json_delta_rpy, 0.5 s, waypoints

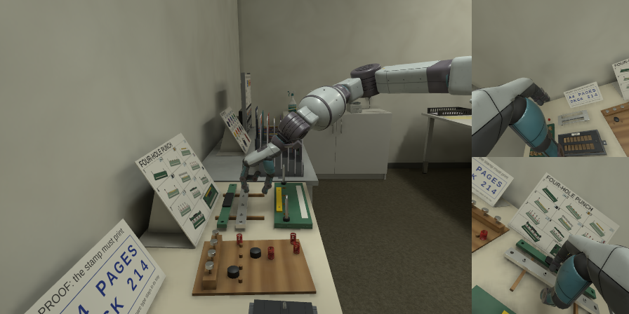R 735 -440 91, 10 -1 -99, 99 -11 10, 26, tips 21 25 153, 22 89 155, 9 54 93. L 725 149 590, 0 0 -100, -99 -12 0, 119, tips 22 14 152, 30 -130 154, 6 -130 154. Camera 868 541 479, -7 -96 -26, -100 8 -4

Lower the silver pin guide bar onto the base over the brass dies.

{"right": {"position": {"x": 30.2, "y": -43.7, "z": -7.9}, "rotation": {"roll": -0.3, "pitch": -2.3, "yaw": -2.3}, "grip": 0.19, "thumb": {"thumb_x": 0.1, "thumb_y": 3.3, "thumb_z": 0.0}, "index": {"index_x": 0.0, "index_y": -1.1, "index_z": 0.0}, "middle": {"middle_x": 0.0, "middle_y": 0.1, "middle_z": -0.2}}, "left": {"position": {"x": 0.2, "y": -0.1, "z": -0.2}}}
